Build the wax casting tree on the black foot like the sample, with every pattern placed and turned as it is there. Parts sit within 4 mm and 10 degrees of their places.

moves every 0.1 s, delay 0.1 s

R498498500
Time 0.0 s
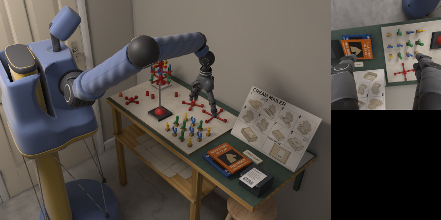C535 R552757626500600500449500586152t500408677i515590678m485590678e483643544

R499497500
R499494501e502498499
R498490501e502493500
R498485501e502489499
R498481500e502485499
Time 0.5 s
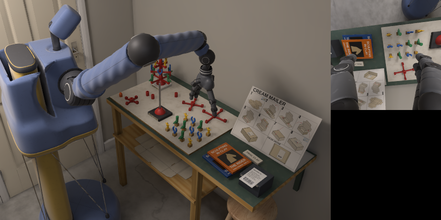C535 R552754626500600500449500586152t500408677i515590678m485590678e483639544

R499477500e502482499
R498474500e501480500
R498474501e501480500
R498474501e501480500
R499477501e502481500
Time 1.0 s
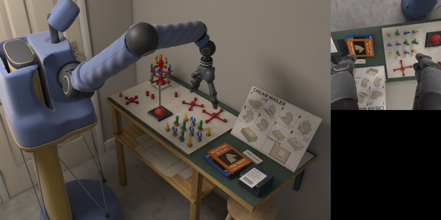C535 R552741626500600500449500586152t500408677i515590678m485590678e482628544

R499478500e502481500
R498478500e502481500
R498478501e502481499
R498477501e502481499
R498478501e503481499
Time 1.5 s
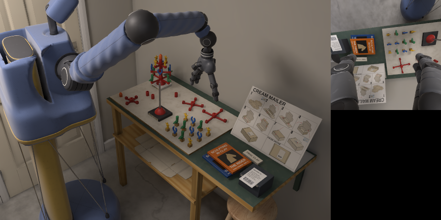C535 R552729626500600500449500586152t500408677i515590678m485590678e482617544

R498476500e502480499
R498476500e502480499
R499476500e502481499
R498476501e502481500
R498477501e502481500
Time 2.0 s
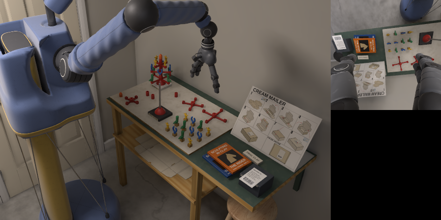C535 R552718626500600500449500586152t500408677i515590678m485590678e482606544

R498478501e502481500
R498479500e503482499
R498478500e503481499
R499475501e502479500
R499476501e502480500
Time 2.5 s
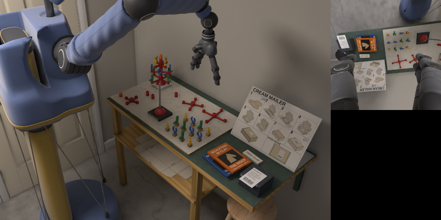C535 R552706626500600500449500586152t500408677i515590678m485590678e482594544

R498477501e502482499
R498478500e502482499
R498477500e502481499
R498477500e502481499
R498476501e502481500
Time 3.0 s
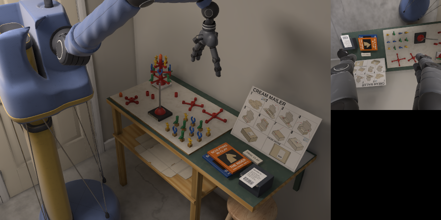C535 R552696626500600500449500586152t500408677i515590678m485590678e482583544

R498479501e502482500
R498479501e503482499
R498480501e504482499
R498481500e504483499
R498486500e504487499
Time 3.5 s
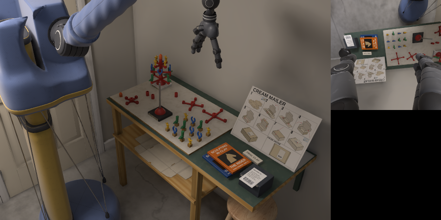C535 R552687626500600500449500586152t500408677i515590678m485590678e483573544

R498490500e503493499
hold
hold
hold
hold
hold
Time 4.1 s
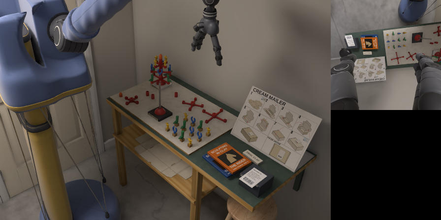C535 R552685626500600500449500586152t500408677i515590678m485590678e483570544

B493496500
R498498501 B479490500
B465483500
B457478500
B455477500
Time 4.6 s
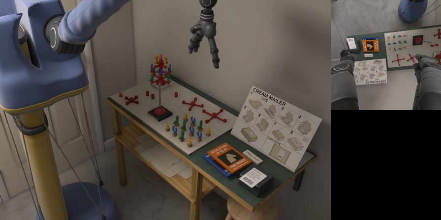C535 R543684611500600500449500586152t500408677i515590678m485590678e475571531

B459480500
B469485500
B485492499
hold
hold
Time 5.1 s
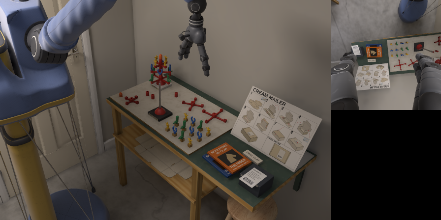C535 R537684602501600500449500586152t500408677i515590678m485590678e469570522

hold
hold
hold
hold
hold
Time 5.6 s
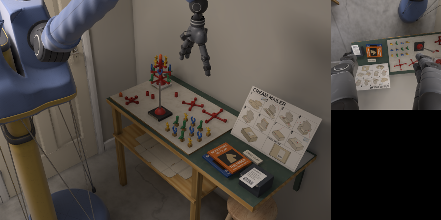C535 R537684601501600500449500586152t500408677i515590678m485590678e468570520

hold
R499499502
hold
hold
R498497498
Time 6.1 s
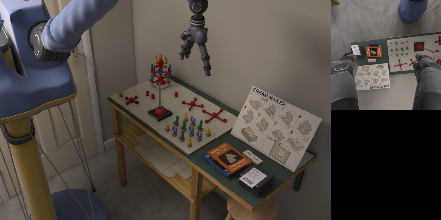C535 R537684602500600500449500586152t500408677i515590678m485590678e468570520

R498498497
R499498497501500499500
R499498497
R500498495501500500500
R500498494501501500500e498503493
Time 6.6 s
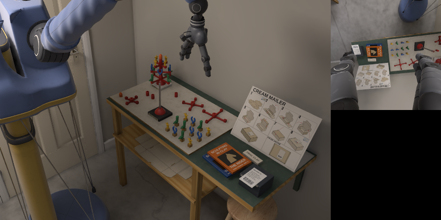C535 R538684600501600501449499586152t500408677i515590678m485590678e467571518

R500498494502501499500e496504492
R499498493
R499498492501500499500
R499498491502500499500
R500499490502500499500e495507487
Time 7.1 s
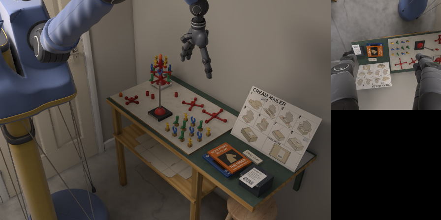C535 R538684595502600505449497586152t500408677i515590678m485590678e464573512

R500499490502500499500e495506488
R500499490502500499500e494506488
R499499490503500499500e494509485
R499500488503501499500e494510484
R500500488503501499500e494511484
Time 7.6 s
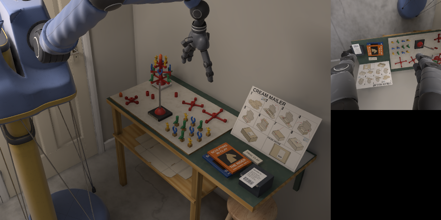C535 R539685590504600509450494586152t500408677i515590678m485590678e460576505

R500501488503500499500e494512484
R499502489503500499500e494513484
R499502488503500499500e493513483
R499503489503500499500e493514483
R499503489504500498500e493515482
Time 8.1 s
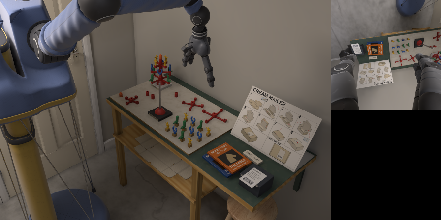C535 R540686584505599515450489586152t500408677i515590678m485590678e455582497

R499504489504499498500e492516482
R499504489504499499500e493517482
R498506490504499499500e494519482
R499506491504499499500e494519482
R498508493505499498500e493521482
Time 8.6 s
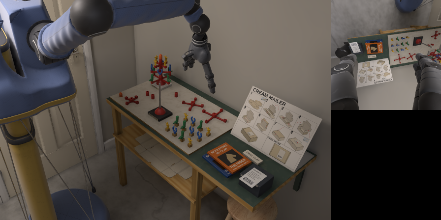C535 R541690578507597524448483584152t500408677i515590678m485590678e451590488

R499508494505499498500e494522483
R498508494505499499500
R498509495505499499500
R498510497505498498500
R499510499505498498500
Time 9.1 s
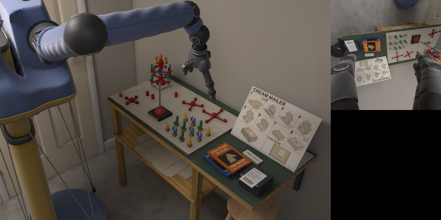C535 R541695575509594532445477581152t500408677i515590678m485590678e447601479

R499511501505498498500e498527486
R499511503505497498500e499528487
R498512504505497498500e500529488
R498512506506497498500e500527490
R498512508506497498500e501529490
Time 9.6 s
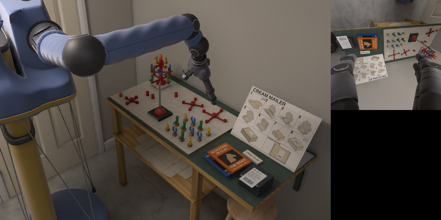C535 R541703577510590543440471574152t500408677i515590678m485590678e446614473

R499512510506496498500e502529491
R499512512505496498500e504529493
R499512514505496498500e505530494
R499512516506496498500e505527496
R498511518506496498500e505527496
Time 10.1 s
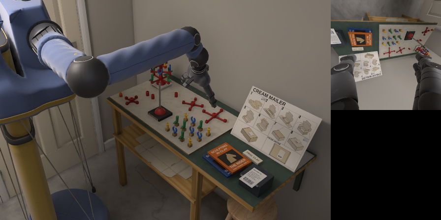C535 R541710584509585553434466566152t500408677i515590678m485590678e448629469

R498511519505496498500e507527498
R498510521505495497500e508525500
R498511522505495498500e509526500
R498511523505495498500e510524502
R498511523504496499500e511521503
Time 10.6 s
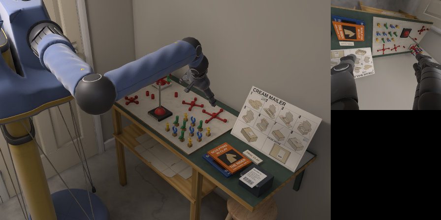C535 R541715594507580560428463558152t500408677i515590678m485590678e453643469

R497511524504496499500e511522503
R497511524504496499500e512521506
R496511524503497500500e513519506
R496512524502497500500e514518508
R496512525502497500500
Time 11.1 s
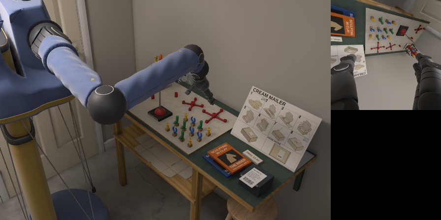C535 R540722607503576565424460551152t500408677i515590678m485590678e460654473

R495513525502497501500
R495511525502497501500
R495510524501497501500
R494509525500496500500
R494509526500496500500e518510513
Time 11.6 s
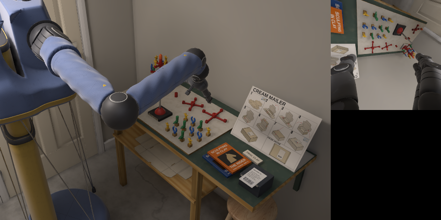C535 R538729621498575566421458545152t500408677i515590678m485590678e469664479

R494508526500496500500e517501513
R494508527500496500500e517500514
R493510530500495500500e520504517
R493508533499495500500e522503520
R493506533499495499500e522502520
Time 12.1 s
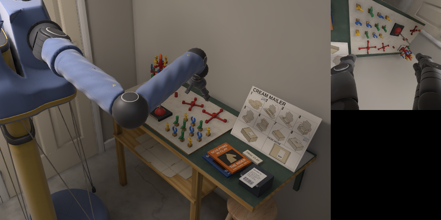C535 R536733633493575566418458539152t500408677i515590678m485590678e478666486

R493506528499495499500e520501518
R493504522498496499500e517499516
R494502521498496499500e515499516
R494502520498496499500e515497516
R494503520498496498500e515498516
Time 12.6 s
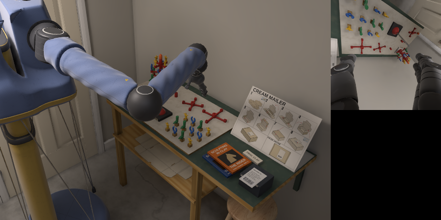C535 R534736644490577563415460535152t500408677i515590678m485590678e487665495

R495502519498496498500e515497516
R495502518498496498500e513495515
R496500517498497498500e514493515
R496500515498497498500e513492514
R496500514497497498500e513492515
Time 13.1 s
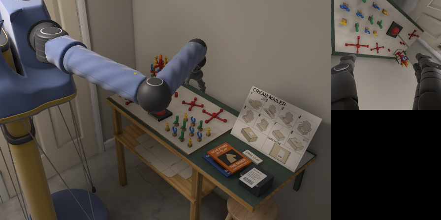C535 R532738653488580559412464530152t500408677i515590678m485590678e495662504

R496500513497497498500e512490514
R497499513497497498500e512489514
R497498511497497497500e510490512
R498499510497497497500e510491511
R497499509497497498500e509490511
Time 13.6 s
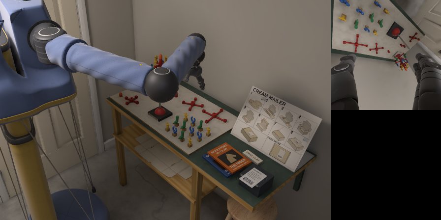C535 R532738658488583555409469527152t500408677i515590678m485590678e500656511

R498499508497497498500e508490512
R499498508497498498500e508490510
R499498507497498497500e506488509
R499497506498498497500e505489510
R499498505497498498500e505491508
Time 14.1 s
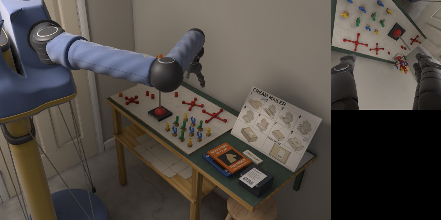C535 R532739662489586550407474525152t500408677i515590678m485590678e504651517

R500496505498498498500e505490510
R499500504497498498500e505492510
R500496504498499497500e503489507
R499499503498499498500e503493508
R500497502498499498500e502492505
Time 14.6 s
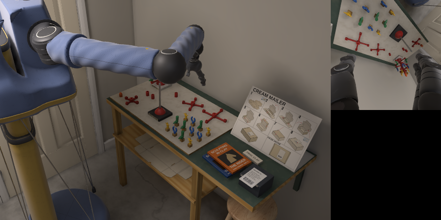C535 R533738664491588546405479523152t500408677i515590678m485590678e506645522

R500497502498499498500e502492505
R500497502498499498500e502494505
R500497502498499499500e503494507
R500497501498499499500e502494505
R499498501e501496504
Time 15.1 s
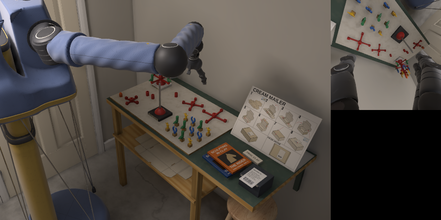C535 R534737664493590543404482522152t500408677i515590678m485590678e507641525

R499498501499499498500e500497501
Re500497501
R499497501499500499500
hold
hold
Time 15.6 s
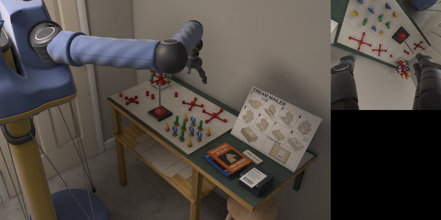C535 R534737664494590542404483521152t500408677i515590678m485590678e508639526

R499499500
hold
hold
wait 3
R497497501
hold
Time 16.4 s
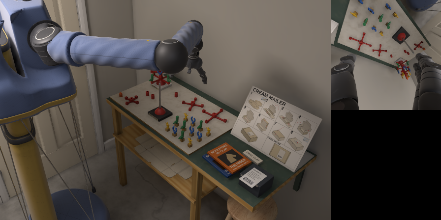C535 R534737664494590542404483521152t500408677i515590678m485590678e508639526

hold
R498498500
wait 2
R502504503t500508500i500492500m500492500
R506510506t500512500i500488500m500488500
R513518509t500511500i500489500m500489500
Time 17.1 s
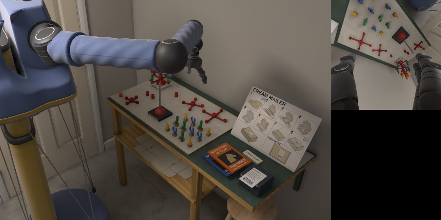C535 R535738665494590542404483521150t500413677i515585679m485585679e509639528

R518525512t500509499i500490499m500490499
R522531514t500507500i500489500m500489500e512510524
R524534516500500499500t500506500i500489500m500489500
R525534515t500506500i500488500m500488500
R524535515500500499500t500507500i500489500m500489500
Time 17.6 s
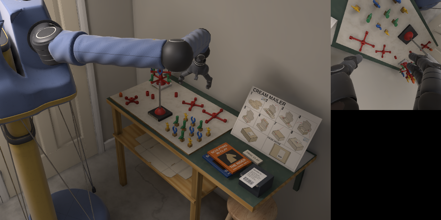C535 R546753672493591542404483521118t500427677i515567678m485567678e515645540

R524535515t500507500i500489500m500489500
R524536515t500508500i500488500m500488500e511517529
R523536515t500509500i500488500m500488500e510516530
R523536515t500509500i500488500m500488500
R523536515t500509500i500488500m500488500
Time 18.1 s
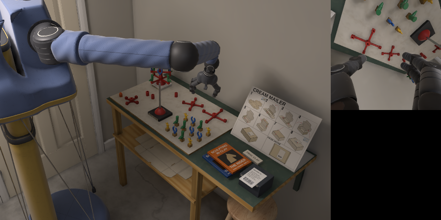C535 R561775680493591541404483521085t500440677i515548678m485548678e520653555

R523536515t500509500i500488500m500488500
R522537514500500499500t500509500i500488500m500488500
R521538513t500511500i500489500m500489500
R519537512t500511500i500494500m500494500
R516535511t500512500i500496500m500496500e503524530
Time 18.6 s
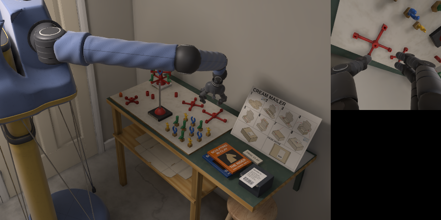C535 R572793687492591541404483520057t500453677i515532678m485532678e523665571

R513531509t500512500e502522527
R509527506t500503499i500496499m500496499e500520521
R504518503t500510497i500490498m500490498
R500508501t500503499i500498499m500498499
Rt500510498i500495499m500495499
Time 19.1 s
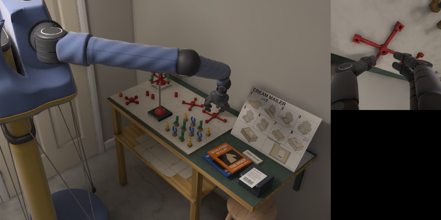C535 R578807690493591542404483520033t500469675i515524677m485525677e524673579

R499499500500500499500t500501501i500505501m500505501
hold
hold
R499502502
R500507503500500499500
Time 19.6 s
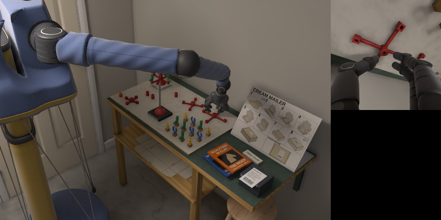C535 R578807690494591542403484520036t500470676i515529678m485529678e524673579

R500511502
R500512501
R499509501
R498505501
R498502500
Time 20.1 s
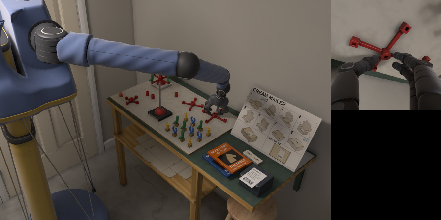C535 R579813691494591542403485520037t500470676i515529678m485529678e524677582

hold
hold
hold
Rt500508500i500490500
hold
Ri500491500
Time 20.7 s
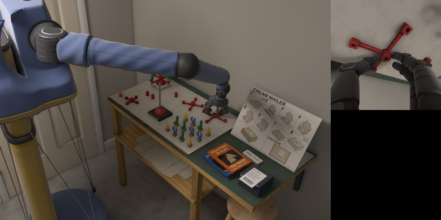C535 R579814691494591542403485520027t500476676i515522678m485529678e523677582

hold
Rt500503500i500494499
Rt500505500i500492499
Rt500506500i500490498
Rt500507499i500489497
Rt500508498i500487496
Ri500486494
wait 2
R496490501
R490479501
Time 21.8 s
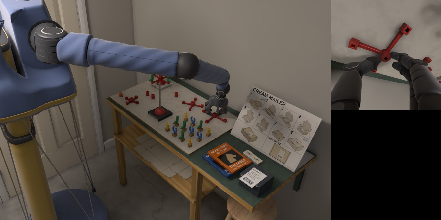C535 R578812691494591542403485520024t500478678i515520679m485529678e524677581

R477467502500501500500
R464461502500502500500e500477478
R456458503500502500500e498476475
R453458504500503500500
R452460504500503501500
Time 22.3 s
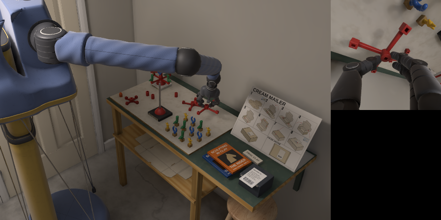C535 R561794692497591542404486524024t500478678i515520679m485529678e523665568

R451460504500503501500
R451461504500504501500
R449462504500504501500
R449463504500504501500
R449463504500504501500
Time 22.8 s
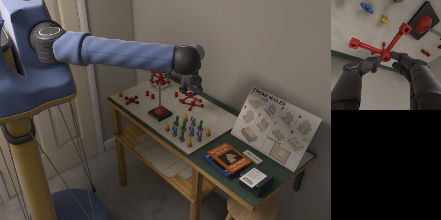C535 R533773694500590543406485532024t500478678i515520679m485529678e521658557

R448464505500503501500e498480497
R448465505499503501500e500478501
R447466505499503501500e500483503
R446467505500502501500e500485503
R446479504500501501500e501491508
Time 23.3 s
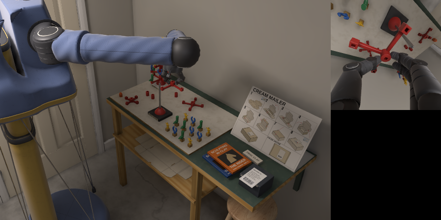C535 R509758695502591542408485537024t500478678i515520679m485529678e521648558

R452486504500501500500
R470494503
R486501501
hold
R499501500
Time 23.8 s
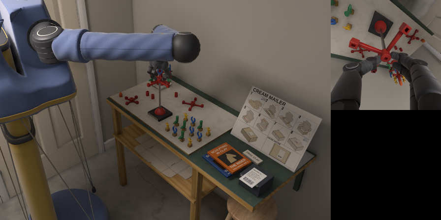C535 R496756696503591542409485538024t500478678i515520679m485529678e521647561

hold
hold
hold
R499500501498498500500
R499502501497497501500
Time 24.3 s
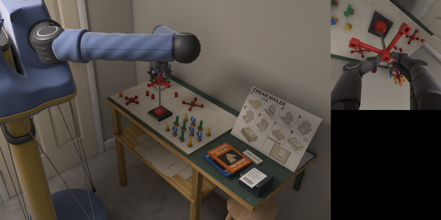C535 R496756696502591542408485537024t500478678i515520679m485529678e522647562

R499503502
R499503501499499500500
R499503500
R498503500
R498504500
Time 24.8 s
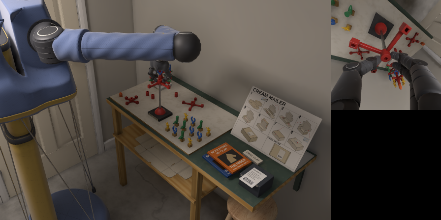C535 R496759697501592540408485535024t500478678i515520679m485529678e522648564

R498504501
hold
hold
hold
R499504500t500501498i500498499
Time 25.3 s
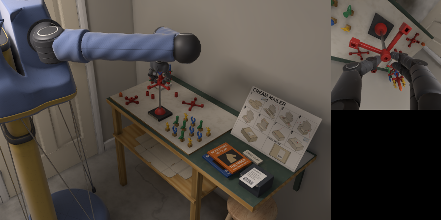C535 R496760697501592540408485535024t500478678i515520679m485529678e522649564

R499512500t500501497i500496498
R499521500t500502496i500495498e501513502
R499527500t500503497i500493497e501516502
R498537500t500504498i500491497e501523502
R498546500t500505501i500489497
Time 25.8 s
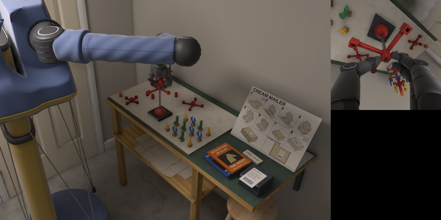C535 R496772697500592539408485535025t500477675i515520678m485529678e523656566

R499551500
R499554499e499535505
R499551499t500502500i500498499e499531505
R498544500i500496499e499527503
R498528500t500502499i500494498
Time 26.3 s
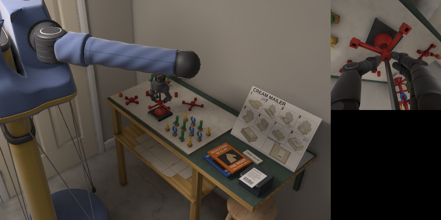C535 R496801697500592539408485535026t500477677i515521679m485529678e523672570

R498512500t500503499i500492497
R498502500t500505498i500490496
R499500500i500489496
hold
hold
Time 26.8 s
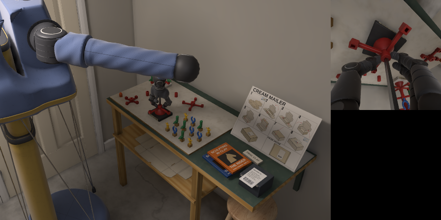C535 R496803697501592540408485535026t500477677i515521679m485529678e523674570

Rt500501500i500499500
Rt500501500
Rt500499500i500501500m500501500
Rt500498500i500501500m500503500
R498499501t500496500i500503500m500504500
Rm500502500
Rt500496500i500503500m500498500
Ri500504500m500495500
